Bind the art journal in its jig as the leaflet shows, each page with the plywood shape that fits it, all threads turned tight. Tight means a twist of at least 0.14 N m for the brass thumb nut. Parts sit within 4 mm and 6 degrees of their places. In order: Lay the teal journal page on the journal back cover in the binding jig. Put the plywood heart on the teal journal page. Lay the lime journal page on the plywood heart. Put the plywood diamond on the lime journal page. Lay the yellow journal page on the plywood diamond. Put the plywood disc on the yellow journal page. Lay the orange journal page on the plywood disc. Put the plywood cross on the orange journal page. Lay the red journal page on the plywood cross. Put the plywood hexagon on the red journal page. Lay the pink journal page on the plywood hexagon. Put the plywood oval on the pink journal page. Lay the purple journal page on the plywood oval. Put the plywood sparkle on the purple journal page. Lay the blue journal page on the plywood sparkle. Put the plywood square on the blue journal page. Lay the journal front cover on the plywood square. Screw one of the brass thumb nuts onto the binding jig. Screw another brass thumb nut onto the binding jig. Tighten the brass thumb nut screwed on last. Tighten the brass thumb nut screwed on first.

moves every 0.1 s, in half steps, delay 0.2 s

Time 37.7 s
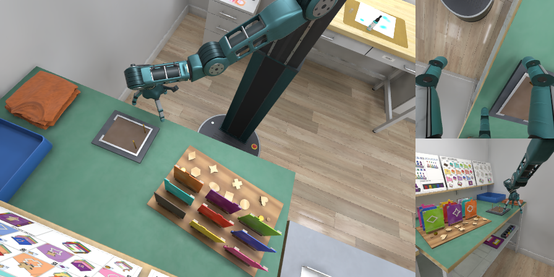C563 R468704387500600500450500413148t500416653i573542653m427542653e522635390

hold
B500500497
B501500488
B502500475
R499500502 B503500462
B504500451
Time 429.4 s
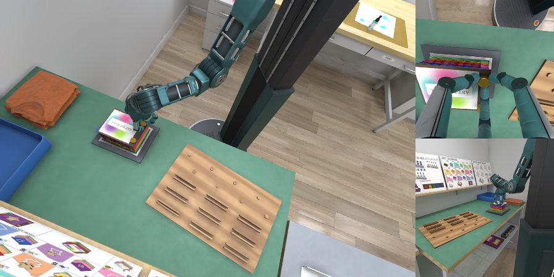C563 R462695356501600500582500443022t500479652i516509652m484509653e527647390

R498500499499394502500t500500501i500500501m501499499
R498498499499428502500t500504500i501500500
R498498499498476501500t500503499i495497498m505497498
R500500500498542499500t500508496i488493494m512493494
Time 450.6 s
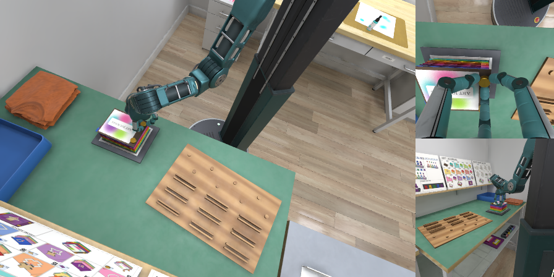C563 R462695356500600500580500440021t500480651i516509651m485509652e527647389

R498500501498388501500t500506498i492495497m508495496
R498500499498422501500t500512495i485492493m514492492
R500500500499466502500t500511495i486492492m515492491
R500500500500530500500m514492492
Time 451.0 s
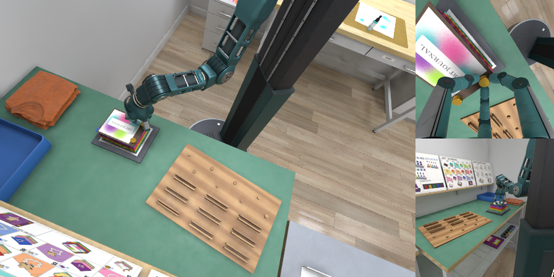C563 R462695357500600500599499516018t500482651i515508651m486508651e532650397

R500500500500584500500t500509496
R500500500500612500500
R500500500500618500500
R500498500500618500500
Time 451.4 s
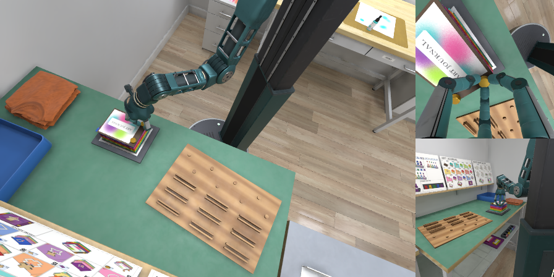C563 R462695357501600500599499486016t500482651i514508651m487508651e530649393

R500498500502612501500t500507497i490495495m510494494
R500498500502578501500t500502499i497498498m504498498
Rt500499500i501500500m499500500
R502498501500470500500t500499500
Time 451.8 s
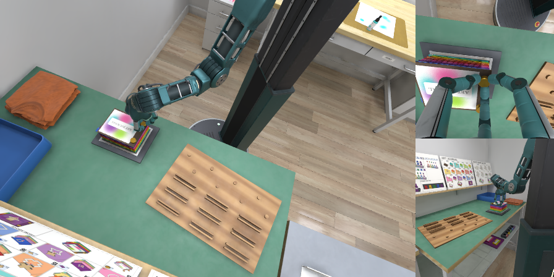C563 R462695356500600500559500419017t500482651i514508651m486508651e522644384

R502500501501416498500t500498500i501501500m499501500
R502500501500388500500
R499500502500382500500t500498501i500500501m498501501
R499500502498382499500t500498501i498499501
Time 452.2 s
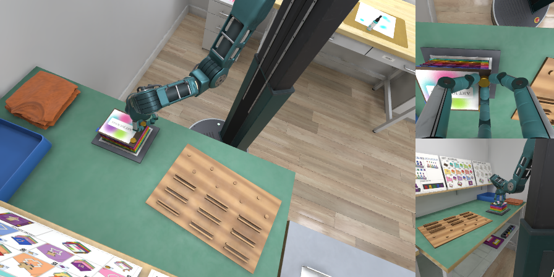C563 R462695356501600500580500440021t500480651i516509651m485509651e527647389

R498500499498388501500t500498501
R498500499497422503500t500502499i498499499m503498499
Rt500508497i492496495m510494495
R500500500500530500500t500512495i486492492m515491492
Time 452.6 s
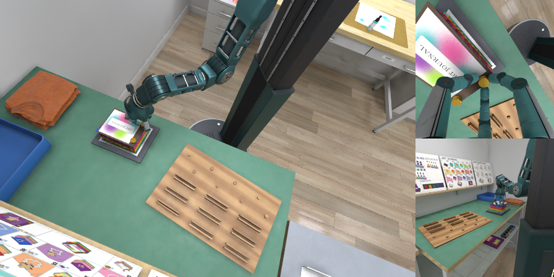C563 R462695357500600501599499515023t500478652i515509652m483510652e533650397

R501500498500584500500t500511496i486492492m515492492
R499498498500612500500t500509497i489493494m512493494
R498498499500618500500t500510496i487493493m513492493
R498498499500618500500
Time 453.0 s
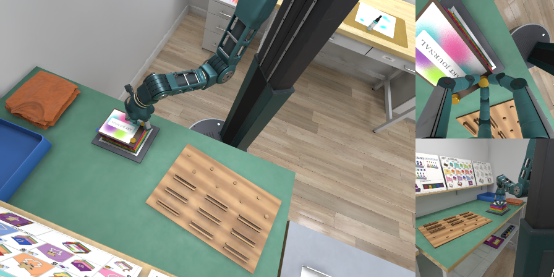C563 R462695357500600500599500486016t500481651i513508651m487508651e530649393

R500498500502612501500
R500498500502580501500
R499498502502542499500
R499498502501516498500
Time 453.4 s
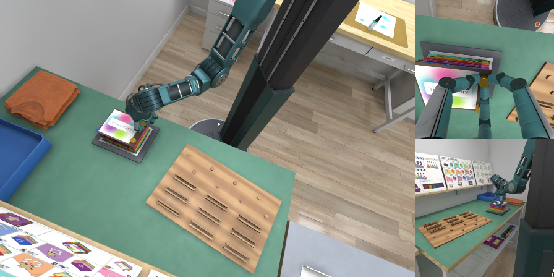C563 R462695356499600500559500419016t500482651i513508651m486508651e522644384

hold
hold
R499498502500498500500t500507497i490494495m510494495
Rt500502499i497498498m504498498
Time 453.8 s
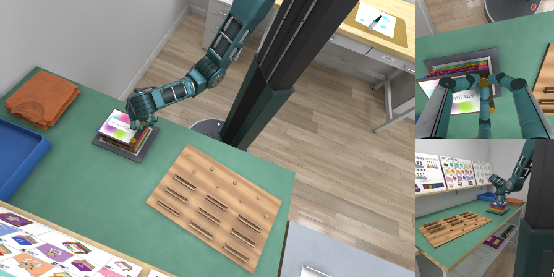C563 R462695356500600500549500413016t500482651i513508651m486508651e521643384

R502498501500496500500t500499500i501500500m499500500
R502500501500488500500t500499500
R502500501500462500500t500498500i501501500m499501500
R500500500500434500500
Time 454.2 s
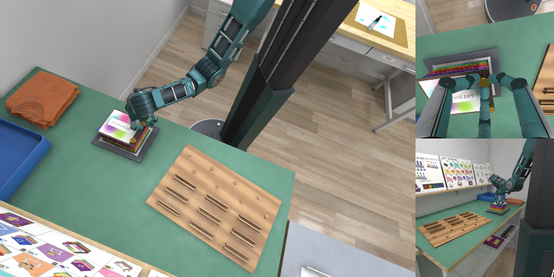C563 R462695356500600500551500414019t500481651i515509652m485509652e521644384

R500500500500418500500
R499500502500420500500t500501501i499499501m501499501
R499500502500446500500t500503501i497498501m502499501
R500500500498474501500t500503501
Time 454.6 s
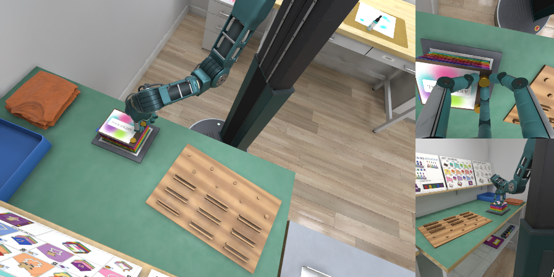C563 R462695356500600501584500446022t500479651i516509652m484509652e527647389

R500500500i499499499
R500500500500502500500t500504498i493496496m507496496
R500500500500532500500t500509495i487493492m513492492
R500500500500564500500t500510494i486492492m515492491
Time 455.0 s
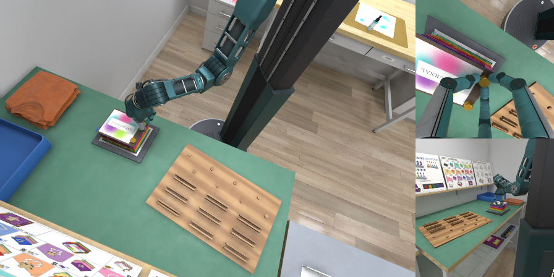C563 R462695357500600500593500462019t500481653i515509653m485509653e529648391

R500500500500582500500t500508496i489493494m512493494
R500498500500582500500i490494495m511494494
R500498500500560500500
R500498500502534499500
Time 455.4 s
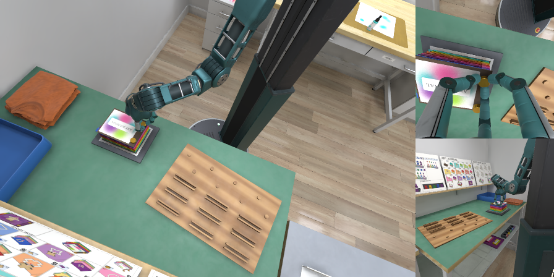C563 R462695357500600499568500426016t500482652i513508652m486508652e523645386

R500498500501514498500t500509496i488493494m512493493
R500498500500506500500t500510495i486492492m514492492
R499498502500502500500t500512494i485491491m516491491
hold
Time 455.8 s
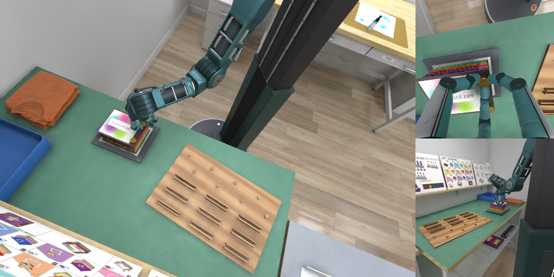C563 R462695356500600500549500413016t500482652i513508652m486508652e521643384

Rt500509496i489493494m512493494
R500498500500498500500t500503499i496498498m504498498
Rt500499500i501500500m499500500
R500500500500496500500t500499500i501501500m499501500
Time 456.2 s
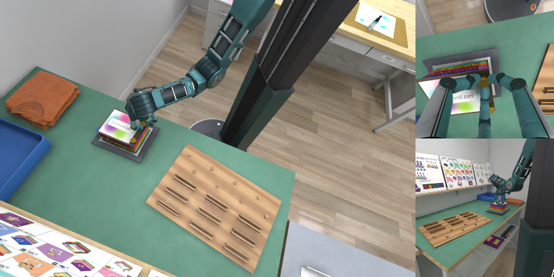C563 R462695357500600500550500413017t500482652i514508652m486508652e521643384

R500500500500488500500t500498500i501501500m499501500
R502500501500450500500t500498500i502501500m498501500
R502500501500410500500t500497500
R502500501500388500500t500499500i503502500m497502500
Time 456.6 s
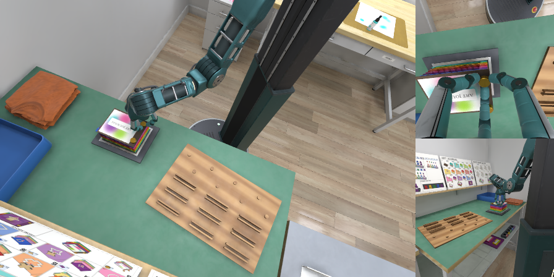C563 R462695356500600500562500422022t500479652i516509652m484509652e523645385

R501500502498382499500m497502500
R499500502498382501500t500499500i503501500
R498500501498390501500
R498500499499426502500
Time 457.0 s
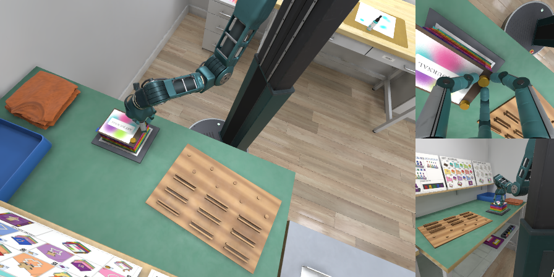C563 R462695357501600500600499492027t500478652i519511652m481511652e531649394

R500500500499464502500
hold
hold
R500500500
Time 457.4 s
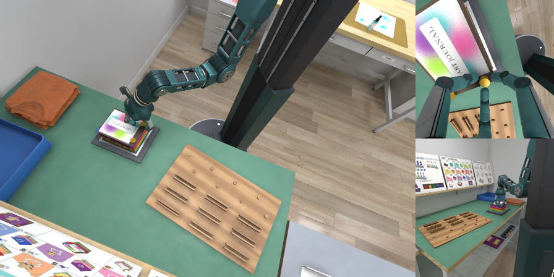C563 R462695357500600500596500527029t500477652i520511652m480511652e533650397

hold
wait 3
R500502500
hold
hold
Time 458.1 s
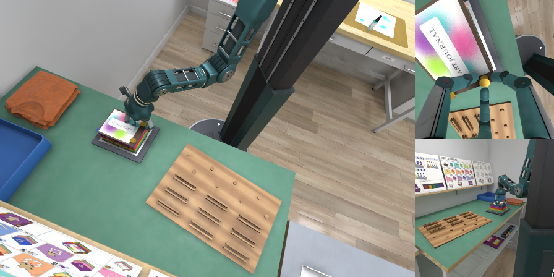C563 R462695357500600500596500526029t500477652i520511652m480511652e533650397

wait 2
R498502499t500502500i498499500m502499500
Rt500504500i496498500m504498500
Rm504498500
Rt500504500i496498500m504497500
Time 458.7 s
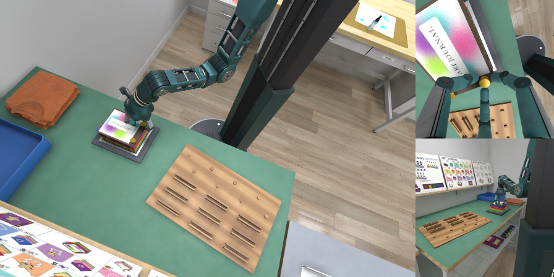C563 R462695357500600500596500526026t500479652i519511652m482510653e533650397

Rt500504501i496498500m504498500
Ri496498500m501499500
Rt500504498i493496497m508496496
Rt500513492i481489488m520489487
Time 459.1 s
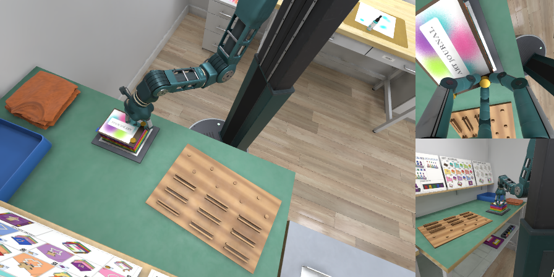C563 R461695357500600500596500526019t500483653i516509653m484509653e533650397

Rt500520487i474485481m527484480
R500500500500502500500t500519489i476486483m525486483
R500500500500504500500t500522487i472484479m529484479
R500498500500506500500t500523486i470483477m530483477
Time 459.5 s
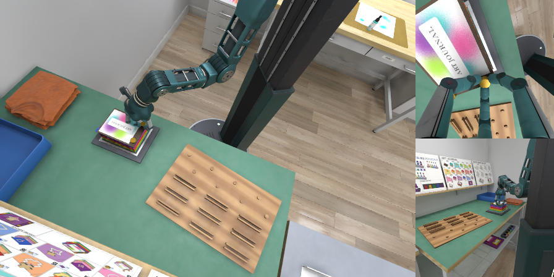C563 R462696357500600500597500526015t500484651i514508651m486508651e533650397

R500498500500508500500m530482477
R500498500500514500500
R500498500500520500500
R500498500500532500500
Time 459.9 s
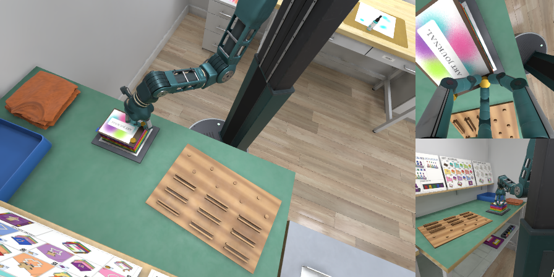C563 R462696357500600500598500519015t500484651i514508651m487508651e532650397

R500498500500542500500
R500498500500548500500
R500498500500548500500
R500498500500548500500
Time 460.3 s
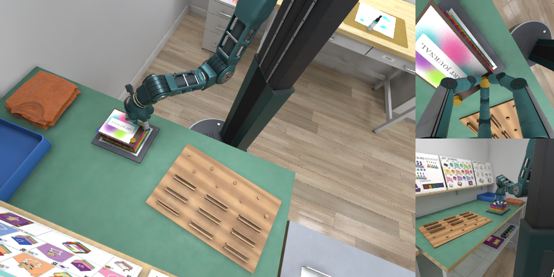C563 R462696357500600500600500492015t500484651i514508651m487508651e531649394

R500498500500548500500
R500498500500548500500
R500498500502548501500
R500498500502548501500
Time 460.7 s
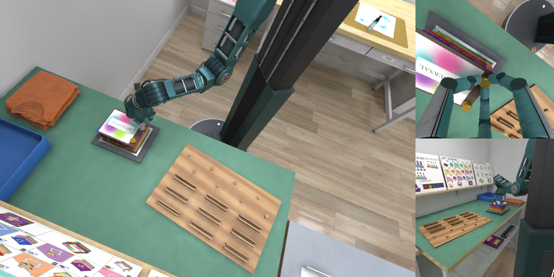C563 R461696356500600499592500460015t500484651i514508651m487508651e528648391

R500498500500548500500
R500498500500548500500
R499498502500550500500
R499498502500550500500
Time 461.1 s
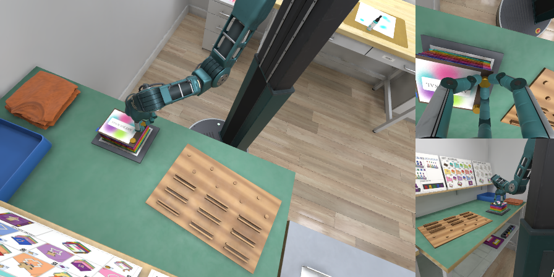C563 R462696356500600500573500432015t500484651i514508651m487508651e525646387

R499498502501546498500
R499498502501530498500
hold
hold
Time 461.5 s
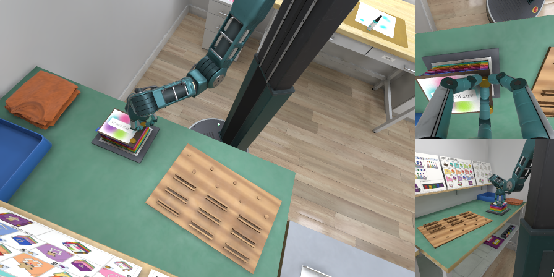C563 R461696356500600500550500413015t500484651i514508651m487508651e521643384

R502500501500500500500t500518490i476486484m524486484
Rt500506497i491495496m509495496
R500500500500498500500t500499500i501500500m499500500
R500500500500488500500t500499500
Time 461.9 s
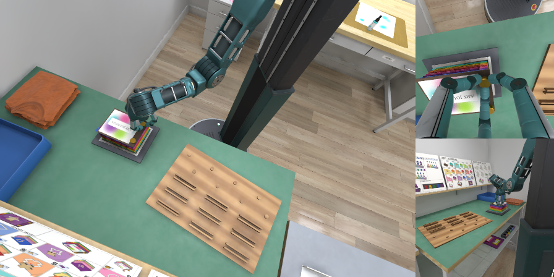C563 R462696356500600500550500413016t500484651i514508651m486508652e521643384

R500500500500450500500t500499500i501501500m499501500
R502500501500410500500t500498500i501501500m499501500
R501500502500386500500t500498500i502501500m498501500
R501500502500382500500t500498499i502501499
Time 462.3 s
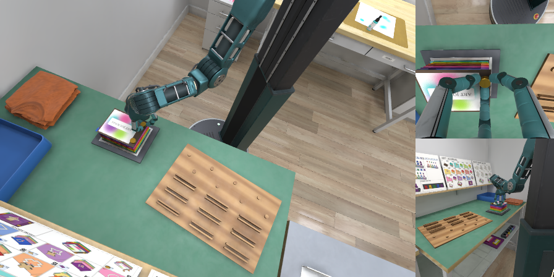C563 R462696356501600500576500435021t500481652i517510652m484509652e525646387

R499500502499382502500t500500499i501501499m498501499
R500500500498390501500
R498500499498426501500t500499501i501501501m498501500
R498500499498466501500t500498501m498501501
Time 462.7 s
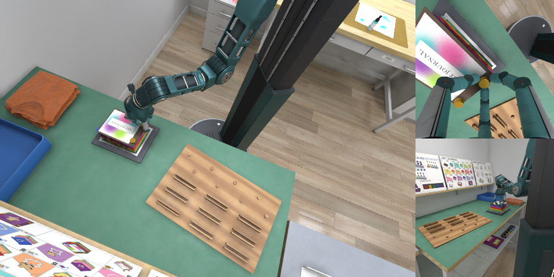C563 R462696357501600501599499511024t500480651i518510651m483510651e532650396

R500500500500490500500t500498501m498501501
Rt500498501i501501501
hold
hold
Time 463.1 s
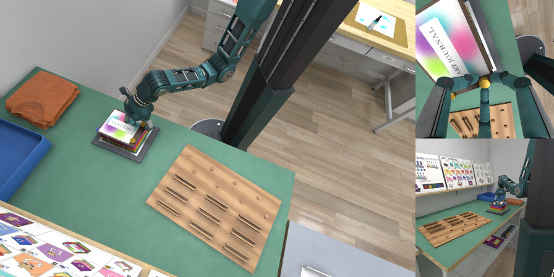C563 R462695357500600500596500527028t500478652i519511652m481511652e533650397

R501500498
Rt500502500i498499500m501499500
R501500498t500505500i495497500m503498501
hold
Rt500505500i495497500m504498500
Rt500501500i498499500
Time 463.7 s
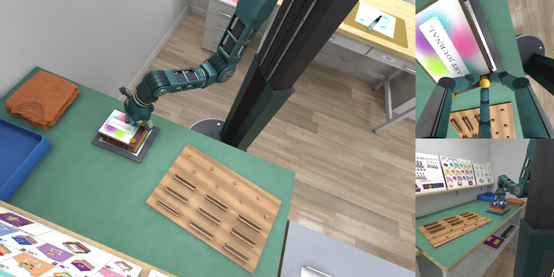C563 R462695356500600500596500526022t500481652i516509653m482510653e532650397

Rt500510495i487492492m513493493
Rt500519489i475486483m523487484
Rt500523486i471483478m528484480
Rt500517491i478487485m520488487
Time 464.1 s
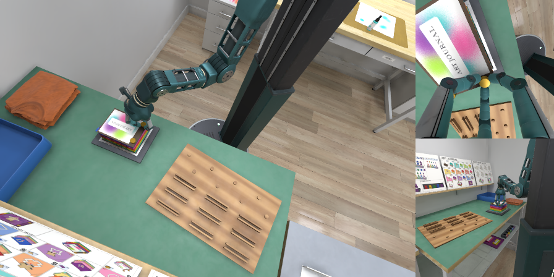C563 R462696356500600500596500526016t500483652i514508652m486508651e532650397

R500498500500502500500
R500498500500504500500i477487485
R500498500500506500500t500517491
R500498500499508502500
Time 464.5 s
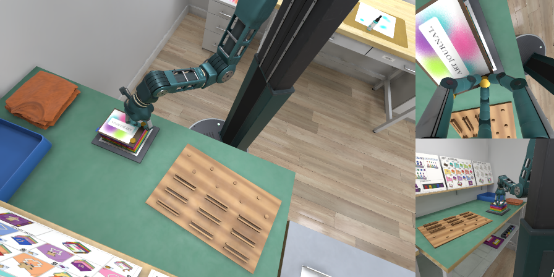C563 R462696356500600500597500525016t500484651i514508652m486508651e532650397

R500498500499514502500
R501498498500520500500t500518490i476486483m522487485
R501498498500526500500t500517491i477486485m521488487
R500498500500528500500m520488487
